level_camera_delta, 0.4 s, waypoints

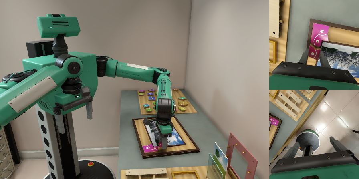R -214 346 604, -1 100 -1, -60 -1 -80, 110. L 132 585 800, 0 100 1, -15 -1 99, 38. Base. Camera 638, -1 35 94, 100 1 0

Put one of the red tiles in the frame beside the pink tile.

R500500501501500499500 L500513500500498500490 B500500500
